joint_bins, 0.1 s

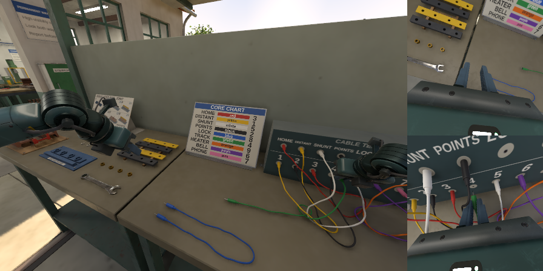R joints 115 69 -122 101 -118 55 59, 566 -428 115, 62 -19 -76, -28 -96 1, 10. L joints 114 72 -94 122 -98 73 42, 478 280 226, 60 -11 -79, -18 -98 0, 26. Torso joints 385. Base. Camera 121 11 465, 90 11 -43, 12 -99 0

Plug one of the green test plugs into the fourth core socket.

125 126 128 124 128 125 128 1 128 128 128 128 128 128 128 59 128 128 128 128
